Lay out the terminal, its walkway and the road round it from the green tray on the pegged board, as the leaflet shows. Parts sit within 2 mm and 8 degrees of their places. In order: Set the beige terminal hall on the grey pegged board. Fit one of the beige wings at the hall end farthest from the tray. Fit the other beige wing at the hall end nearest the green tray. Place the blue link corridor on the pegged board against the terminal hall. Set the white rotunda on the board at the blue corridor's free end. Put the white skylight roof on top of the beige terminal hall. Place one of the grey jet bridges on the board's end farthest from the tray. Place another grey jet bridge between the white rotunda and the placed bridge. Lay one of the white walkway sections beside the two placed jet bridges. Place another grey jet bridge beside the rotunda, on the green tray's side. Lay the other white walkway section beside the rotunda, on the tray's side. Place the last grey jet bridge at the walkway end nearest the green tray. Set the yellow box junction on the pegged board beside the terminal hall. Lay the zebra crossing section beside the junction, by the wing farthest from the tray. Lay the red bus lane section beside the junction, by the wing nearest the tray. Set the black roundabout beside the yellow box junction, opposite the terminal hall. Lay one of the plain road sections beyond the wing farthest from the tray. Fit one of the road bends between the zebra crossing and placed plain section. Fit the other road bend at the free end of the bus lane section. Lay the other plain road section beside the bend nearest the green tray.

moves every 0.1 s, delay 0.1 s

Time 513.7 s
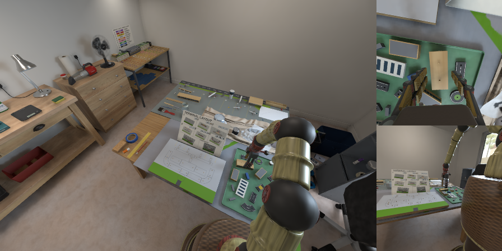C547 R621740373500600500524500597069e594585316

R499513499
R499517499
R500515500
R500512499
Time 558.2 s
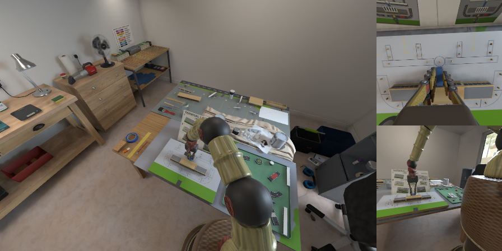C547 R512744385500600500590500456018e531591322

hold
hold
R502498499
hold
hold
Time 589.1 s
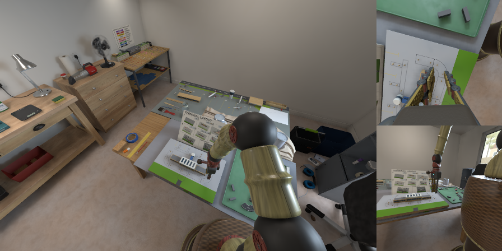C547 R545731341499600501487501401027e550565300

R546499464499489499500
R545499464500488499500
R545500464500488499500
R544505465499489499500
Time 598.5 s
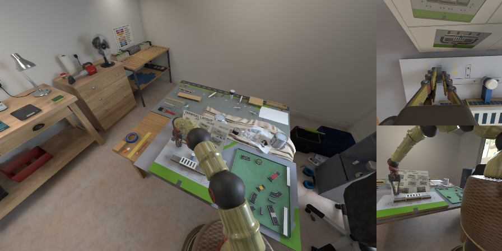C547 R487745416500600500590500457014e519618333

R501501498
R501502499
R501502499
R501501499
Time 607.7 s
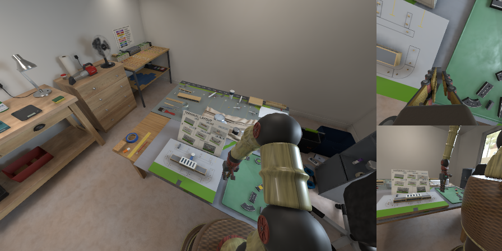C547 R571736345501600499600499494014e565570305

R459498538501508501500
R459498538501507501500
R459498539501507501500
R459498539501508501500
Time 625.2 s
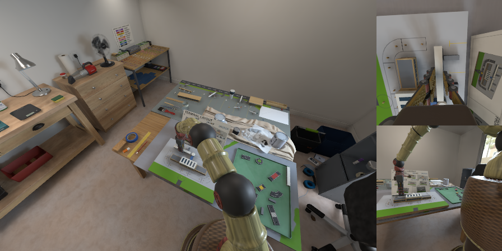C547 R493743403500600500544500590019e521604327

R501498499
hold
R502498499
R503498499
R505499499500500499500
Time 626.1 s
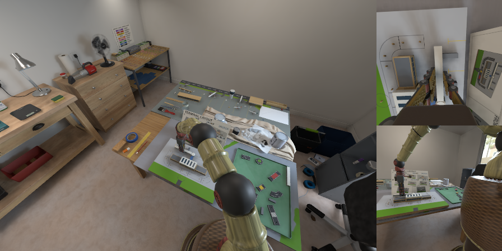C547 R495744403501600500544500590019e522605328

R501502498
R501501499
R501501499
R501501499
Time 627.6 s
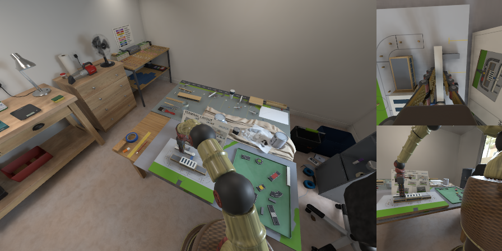C547 R495747403501600500544500590022e522607329

hold
hold
hold
R501484498
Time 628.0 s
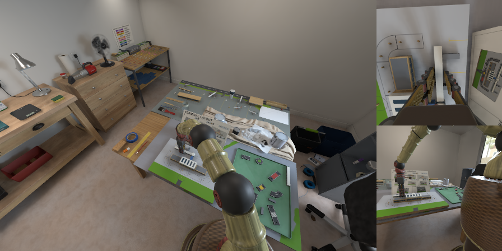C547 R495747403501600500544500590028e522607329

R502471497
R509462492501502500500
R518464484500504500500
R529472476500508500500
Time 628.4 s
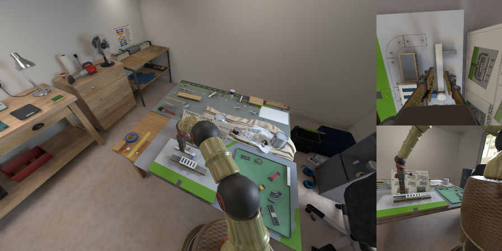C547 R497736401501600500546499589028e523599325

R538483469499511500500
R543492464499513500500
R543496464499514500500
R543499463499515500500
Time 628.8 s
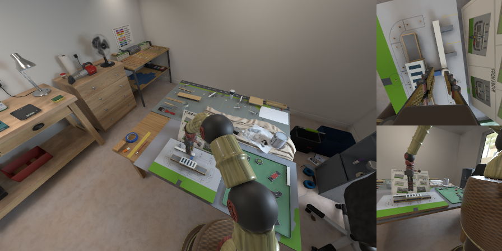C547 R512730388500600500559500580028e531585319

R543499464499515499500
R543498464500514499500
R543498464500514500500
R544498463499515500500
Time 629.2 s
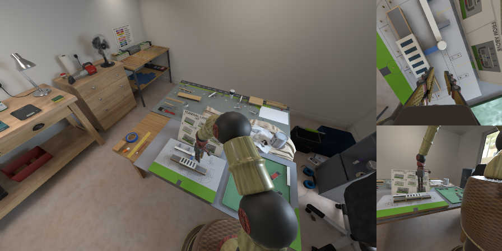C547 R530730373500600501575500566028e540576313

R544499463499515499500
R543499464499514499500
R542499464499514499500
R542498464500515499500
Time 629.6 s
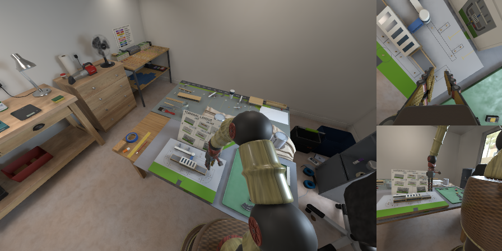C547 R548730358500600500588500548028e550570307

R543499463500515500500
R543498464500514500500
R543499464499514499500
R543498465499515499500
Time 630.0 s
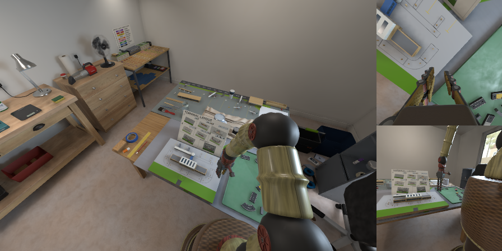C547 R566730344499600501596500528028e561566300

R543499464499515499500
R543499464500514499500
R543499464500514499500
R543499464499515499500
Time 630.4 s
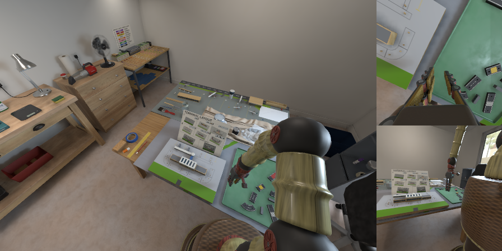C547 R584730328499600501600501507028e572563293

R543498465499515499500
R543499464499515499500
R543499465500514499500
R542499464500514499500
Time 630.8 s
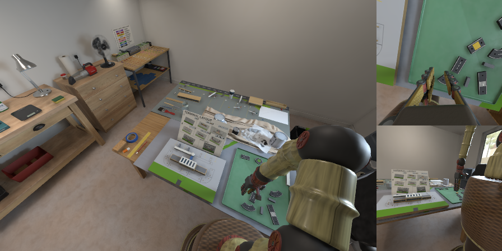C547 R602731314499600500599501484028e584562286

R542500465499514499500
R541506466499513499500
R538514469499512499500
R529524476499509499500
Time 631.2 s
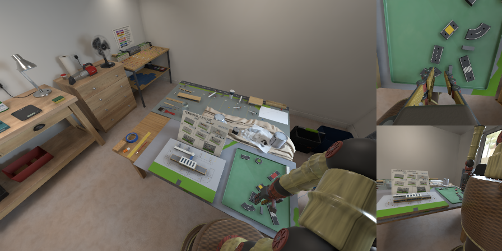C547 R619733299499600501594501465028e596563277

R518529485499505498500
R508526492
R502517497
R501508500
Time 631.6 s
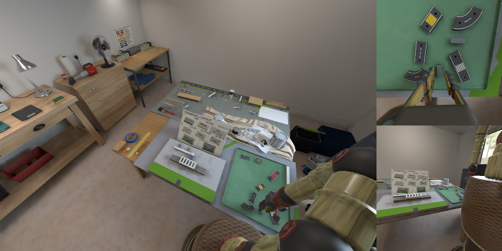C547 R626744293500600500591500459028e607572277

hold
hold
R499498499
hold
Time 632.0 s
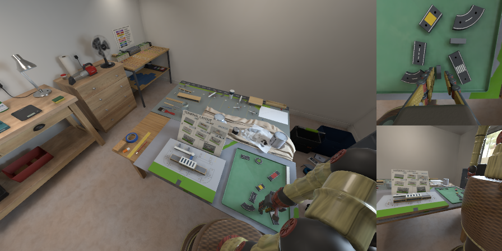C547 R626745294500600500591500459028e608574278

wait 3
R499499500
R498499500
hold
hold
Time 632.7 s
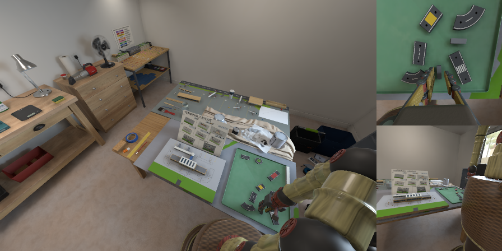C547 R626746294500600500591500459028e608574278

hold
R499505499
R499510498
R499511498
R499507500
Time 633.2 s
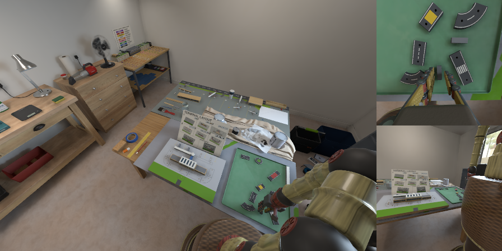C547 R626748294500600500591500459028e609576279

R499505500
R499504499
R499502499
hold
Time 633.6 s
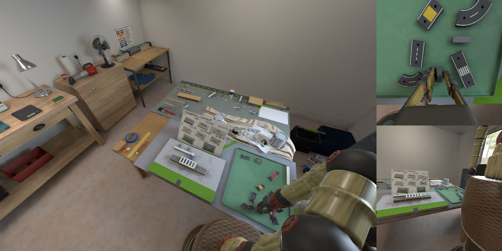C547 R626751293500600500591500459028e611579280

hold
R499499499500500500479
R499499499
hold
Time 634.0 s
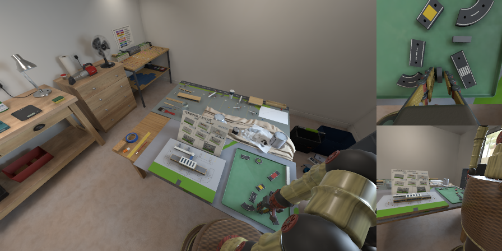C547 R626752293500600500591500459028e611580281

R500498500
hold
hold
hold
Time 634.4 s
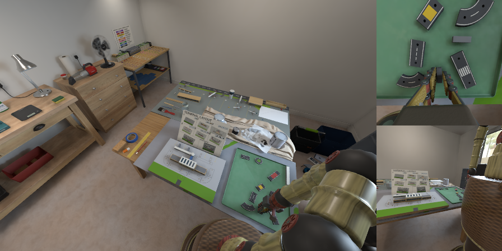C547 R626752294500600500591500459014e611580281

hold
hold
hold
hold
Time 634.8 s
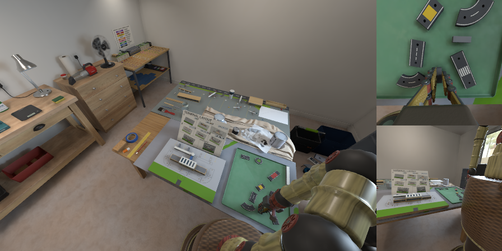C547 R626752294500600500591500459014e611580281

hold
R498486500
R495474503
R487471512
R477477522
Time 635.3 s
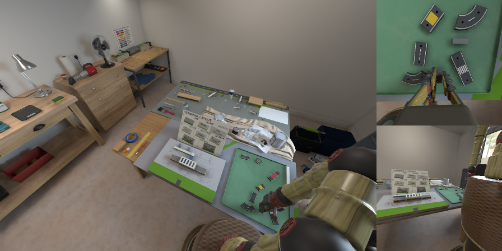C547 R624745295501600500591499459014e608575279

R469485532
R464492537
R461497539
R461498539
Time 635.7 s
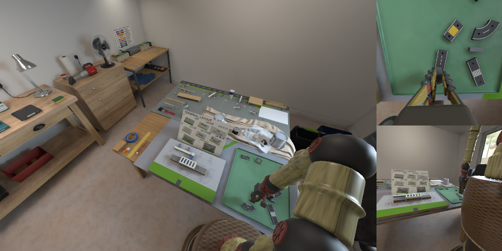C547 R612740309501600499591498459014e596570285

R461499539501501501500
R461499539
R461499539
R462499540
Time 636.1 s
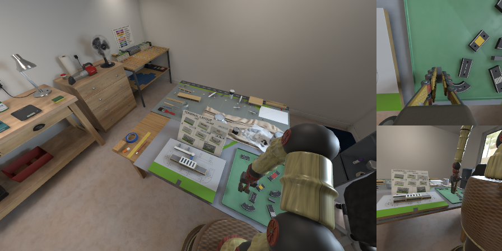C547 R596740326501600499591498458014e584571295

R461499539
R461499539
R462499539
R462499540501501501500
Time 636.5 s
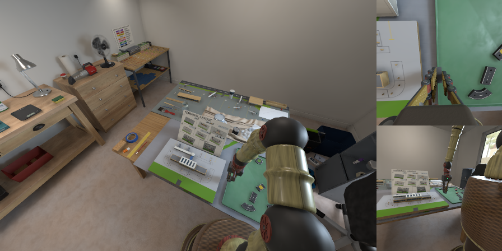C547 R580740342501600499591498458014e572573303

R462499540
R462499540
R463499540
R463499540
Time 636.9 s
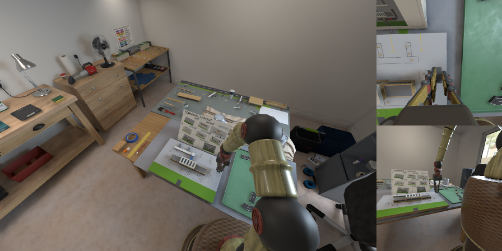C547 R564740360501600499590498457014e562576310

R463498539
R463498539501501501500
R463499539
R463499539
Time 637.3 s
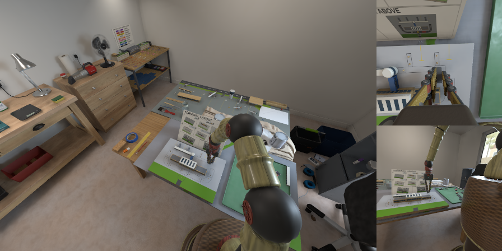C547 R548740376501600500590499457014e552582317

R466501536
R471504531
R481508521
R490508511
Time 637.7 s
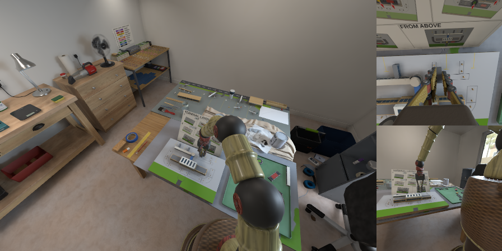C547 R535742391501600499590499456014e544590323

R497505503
hold
hold
hold
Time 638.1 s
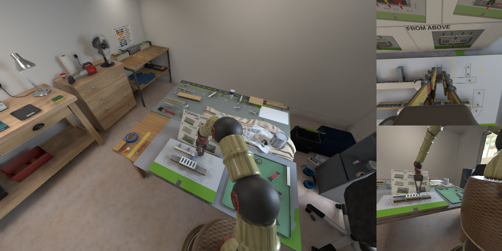C547 R533744393501600500590500456014e543593325

hold
hold
R502499499
hold
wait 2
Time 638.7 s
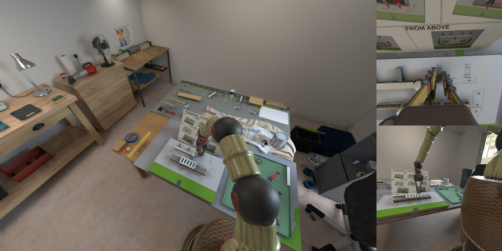C547 R533744393501600500590500456014e543594325

hold
R501499499500500501500
hold
R502500500
R501500500
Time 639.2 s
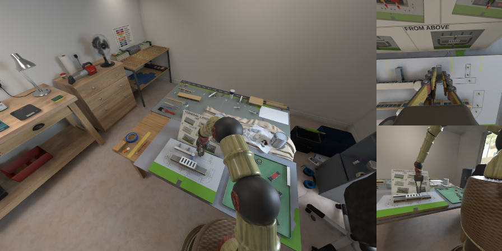C547 R533744393500600500590500456014e543594325

R501501499
R501501499
R501502499
R500502499
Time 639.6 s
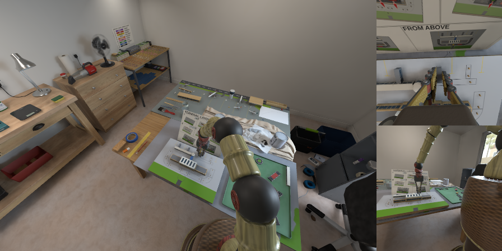C547 R534746393500600500590500456014e543595326

R500502499
R501502498
R501502499
R501501499
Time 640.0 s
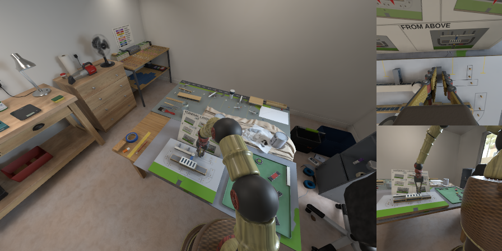C547 R533747393500600500590500456014e543596326

hold
hold
R501500499500500500510
R501500499500500500508
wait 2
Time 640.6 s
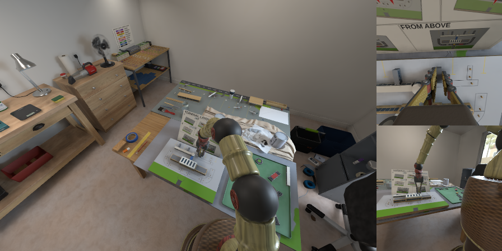C547 R533747393500600500590500456014e543596327

hold
hold
hold
hold
R501486498
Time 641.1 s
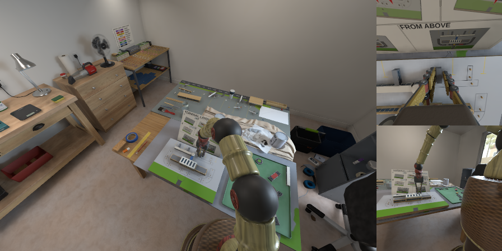C547 R534748393500600500590500456022e543596326

R504473497500500501512
R515467494
R528473487
R540482482
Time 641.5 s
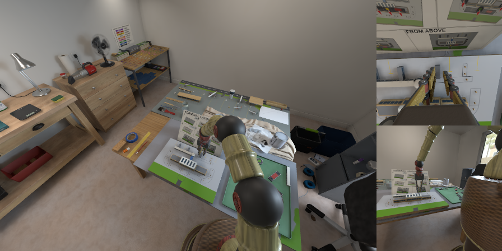C547 R536739392499600501590501456022e545589323

R548490479
R552496478
R552498477
R552499477
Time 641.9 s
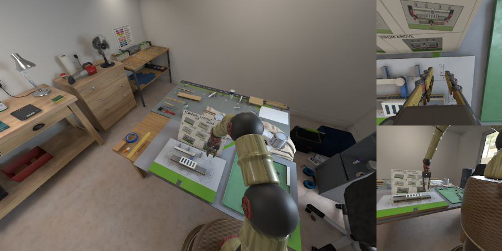C547 R555735384499600500590501456034e556582318

R552498477
R552498477
R553498479
R553499480
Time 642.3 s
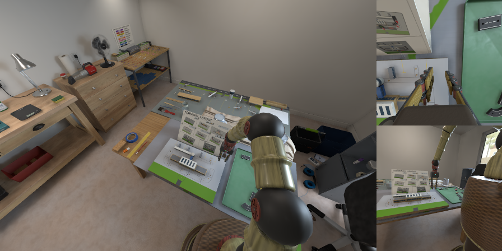C547 R576735375498600500590502456033e568579314

R554499481
R554499483
R554498484
R555498486
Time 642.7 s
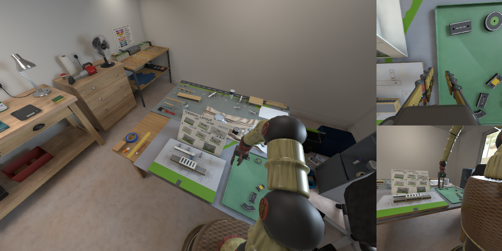C547 R599735367498600500590502456033e581579310

R555498488
R555499489
R555499490
R555498491500501498500
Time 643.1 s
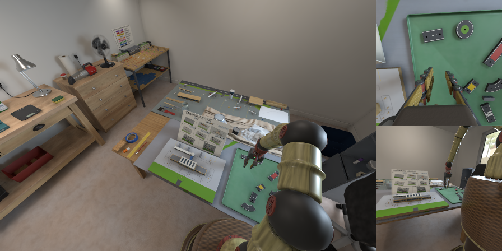C547 R622735362498600500590502457033e594581307

R555498491
R555498491
R554498491
R554498491
